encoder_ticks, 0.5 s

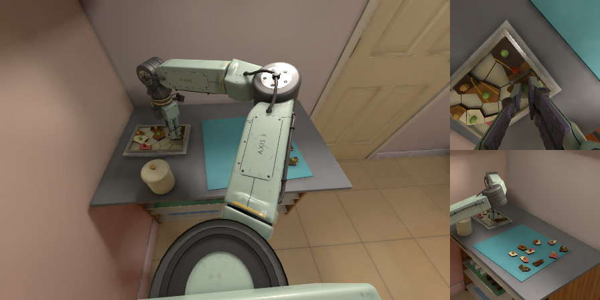R joints 29 109 -95 95 -72 83 107, 729 174 71, 0 0 -100, -68 -73 -1, 11. Torso joints 498. Base. Camera 232 -5 541, 63 -4 -77, -7 -100 0
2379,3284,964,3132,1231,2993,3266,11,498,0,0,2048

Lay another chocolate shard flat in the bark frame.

2378,3278,956,3134,1223,2985,3268,9,498,0,0,2048
